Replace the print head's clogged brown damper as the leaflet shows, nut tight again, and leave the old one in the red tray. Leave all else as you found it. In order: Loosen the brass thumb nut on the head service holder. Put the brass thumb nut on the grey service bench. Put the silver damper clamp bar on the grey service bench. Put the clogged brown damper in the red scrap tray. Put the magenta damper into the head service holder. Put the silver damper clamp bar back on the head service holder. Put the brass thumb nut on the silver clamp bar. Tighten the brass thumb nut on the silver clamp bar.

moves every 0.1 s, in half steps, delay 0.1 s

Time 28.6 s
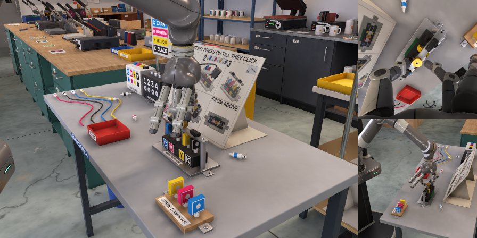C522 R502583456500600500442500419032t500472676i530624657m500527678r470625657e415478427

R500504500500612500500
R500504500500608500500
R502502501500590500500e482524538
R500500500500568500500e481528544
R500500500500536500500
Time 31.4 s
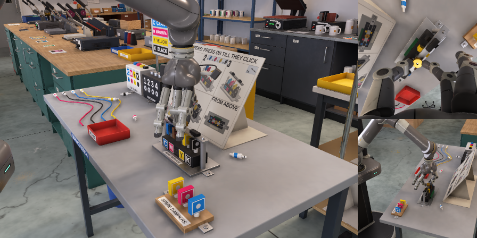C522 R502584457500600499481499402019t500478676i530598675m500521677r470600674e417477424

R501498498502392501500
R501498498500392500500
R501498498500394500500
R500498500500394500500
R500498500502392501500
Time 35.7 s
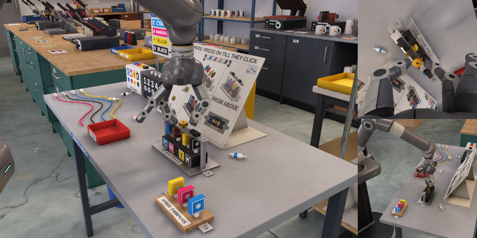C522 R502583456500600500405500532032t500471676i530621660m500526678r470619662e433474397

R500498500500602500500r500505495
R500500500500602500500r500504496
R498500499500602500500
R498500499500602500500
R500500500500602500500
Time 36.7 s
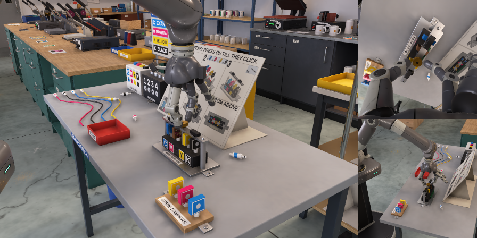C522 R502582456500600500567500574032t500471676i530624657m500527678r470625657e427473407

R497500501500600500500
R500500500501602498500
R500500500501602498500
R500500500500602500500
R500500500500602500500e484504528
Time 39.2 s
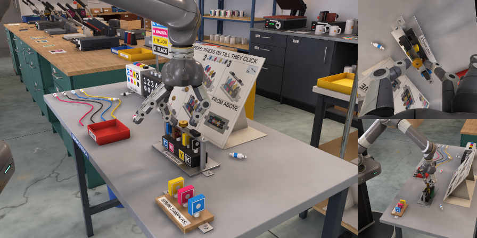C522 R502584456500600500400500501032t500471676i530624657m500527678r470625657e410485438

R501502498
R500502500
hold
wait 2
Rt500505500m500495500
hold
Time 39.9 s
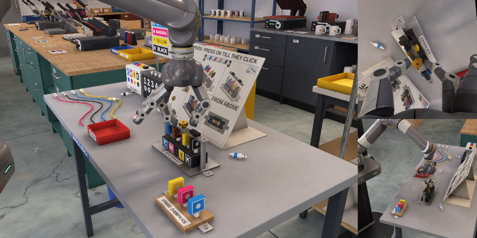C522 R502584456500600500400500501031t500472676i530624657m500526678r470625657e409485439

Rt500505500
Rt500505500m500495500
Rt500501499m500498499
Rt500506498i500497503m500490497r500496503
Rt500511496i500493506m500483493r500493506
Rt500513495i500493506m500480492r500493506
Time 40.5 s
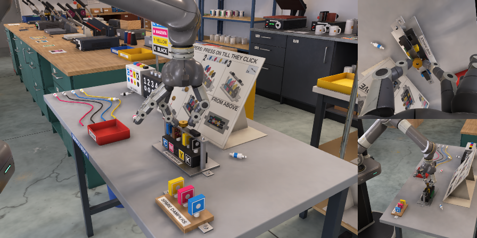C522 R502584456500600500400500501022t500476676i530622659m500521678r470622659e409485439

R500500500500492500500i500492506r500492506
R500500500500466500500t500513496i500492506m500480493r500492506
R500498500500436500500i500492506r500492506
R500498500500410500500i500492505r500492505
R500498500500394500500i500492505r500492505
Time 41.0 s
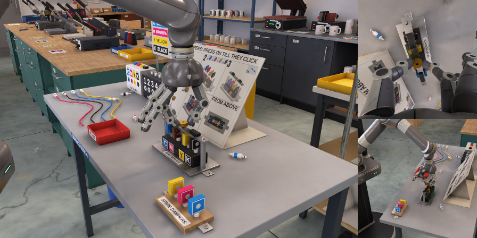C522 R502584456500600500410500457020t500477676i530610668m500521678r470610668e412482435

R500498500500388500500i500492505r500492505
R501500498500388500500t500512495i500492505r500492505
R501500498502388501500i500492505r500492504
R500498500502388501500
R500498500500390500500i500497501r500495502
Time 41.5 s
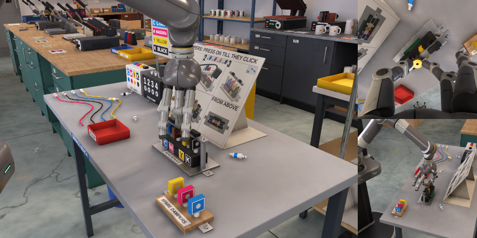C522 R502584456500600500495500400020t500477675i530599675m500521678r470598675e417477424

R498498499500392500500r500496502
R500498500500392500500
R501498498502394501500i500498501
R501498498502394501500
R501498498500392500500
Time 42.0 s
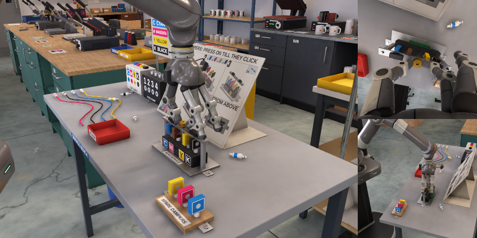C522 R502584456500600500584500445020t500477675i530596676m500520678r470595676e421475417

R500498500500394500500e509496482
R500498500500394500500
R500498500500394500500
R501498498500396500500
R501498498500398500500
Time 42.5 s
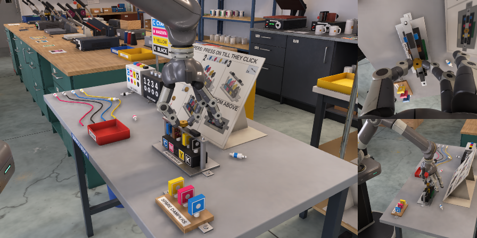C522 R502584456501600500590500543020t500477675i530595676m500520678r470594677e424474411

R500498500499398502500
R500498500499398502500
R501498498500398500500
R499498497500398500500
R501498498500398500500
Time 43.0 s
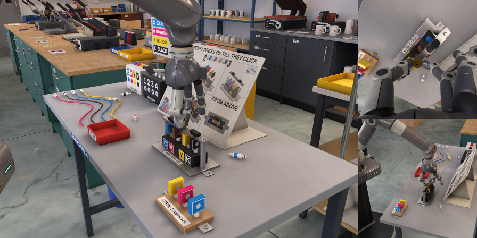C522 R502584456501600500514500599020t500477675i530595676m500520678r470594677e428474405

R501498498500398500500
R501498498500398500500
R500498500499398502500
R500498500499398502500
R501498498500398500500e508500488
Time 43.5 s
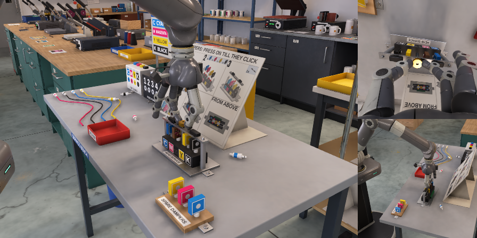C522 R502584457500600500425500566020t500477675i530595676m500520678r470594677e432474400

R499498497501398498500
R500500500500398500500
R500500500500406500500
R500500500500420500500
R500500500500442500500e514506480
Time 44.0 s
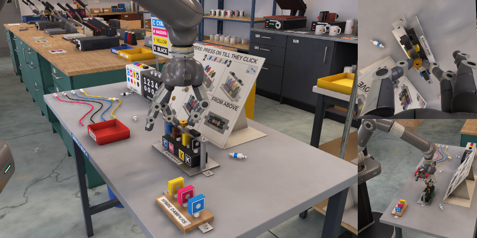C522 R502583456500600500402500482020t500477675i530595676m500520678r470594677e435475396

R500500500500472500500
hold
hold
R500494500
R501490498e502500492
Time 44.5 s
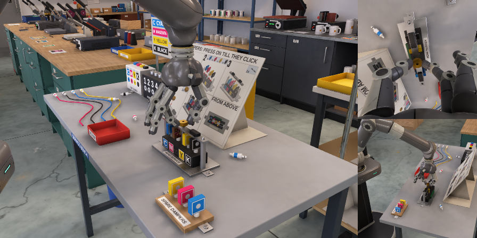C522 R502583456500600500405500470020t500477675i530595676m500520678r470594677e436475394

R501484498e503500488
R501480498e501498489
R500478500e500498491
R499482502e499498493
R500490500e500500496
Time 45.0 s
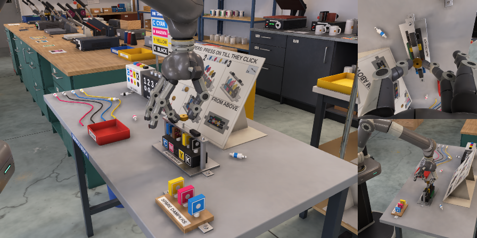C522 R502578456500600500405500470020t500477675i530595676m500520678r470594677e436475391

hold
hold
hold
R493492496500508500500
R486486493500520500500
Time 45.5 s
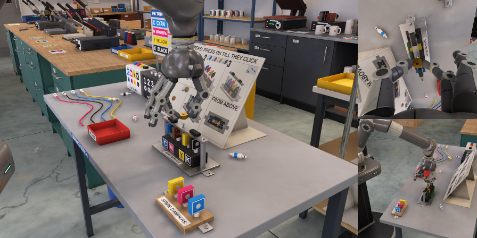C522 R502577456500600500404500472020t500477675i530595676m500520678r470594677e435474391

R474488485500536500500
R464496478500552500500
R459498475500560500500
R459498475500560500500
R460500473499560502500
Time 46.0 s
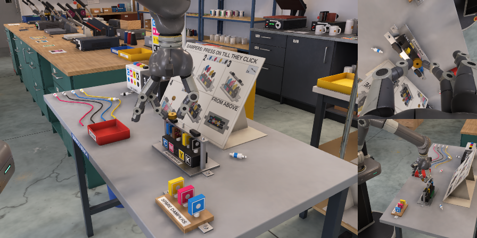C522 R493576451501600500402501519020t500477675i530595676m500520678r470594677e425468389

R457500474499562502500
R460502476500562500500
R464506478500562500500
R469514481499560502500
R472524484499552502500
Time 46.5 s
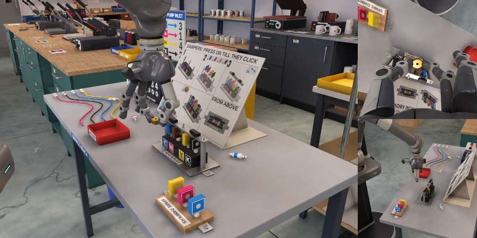C522 R482578444500600500430500571020t500477675i530595676m500520678r470594677e415463388

R476546486499530502500
R481566489
R492580494
R499580497
R500570500
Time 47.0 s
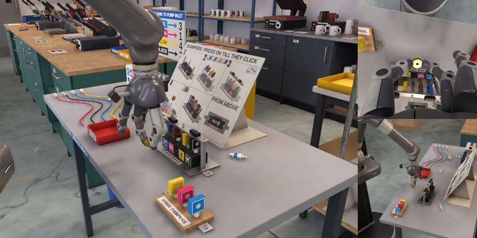C522 R478596442499600500440500580020t500477675i530595676m500520678r470594677e421466390

R498558499501500498500
R498540499t500512496i500499500m500480491
R500524500
R500516500
R500516500
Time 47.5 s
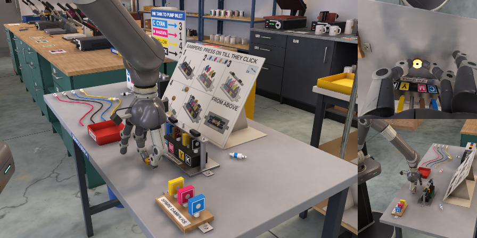C522 R478606442500600500440500580020t500477675i530594676m500520677r470594677e426469393

R500510500
hold
hold
Rt500506498m500490496
Rt500499500m500499500
Rt500498500m500501500
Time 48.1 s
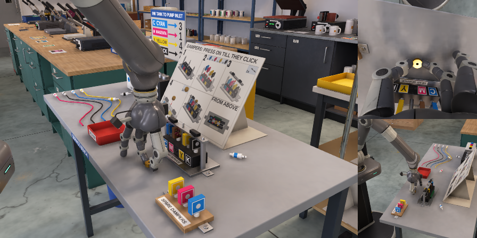C522 R478607442500600500440500580021t500477675i530594676m500521678r470594677e427469393

Rt500497500m500502500
Rt500496500m500503500
Rt500493500i500509496m500507500r500509496
Rt500491500i500519490m500508500r500517491
Rt500491500i500523486m500509500r500517491
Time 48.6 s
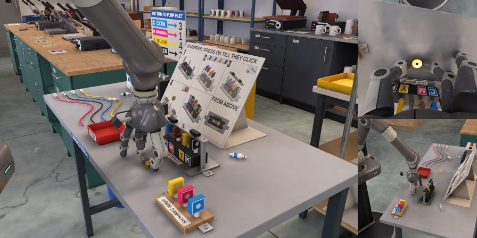C522 R478607442500600500440500580030t500472675i530598675m500526678r470598675e427469393

Rt500493501i500519487r500516489
Rt500495501m500505501r500512491
Rt500501500i500508493m500497500r500512490
Rt500508498i500499500m500487497r500503497
Rt500514496i500494505m500479494r500494505
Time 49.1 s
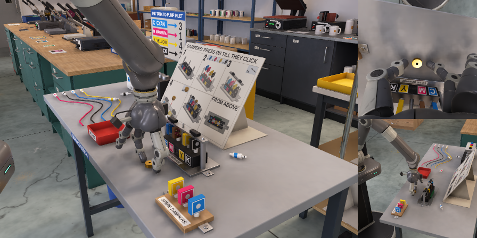C522 R478607442500600500440500580043t500465676i530622660m500531678r470621660e427469393

Rt500514496i500492506m500480494r500492506
Rt500497502i500505496m500509503r500506495
Rt500493503m500515505
R500490500t500490503m500518504
R500472500t500494501m500508501
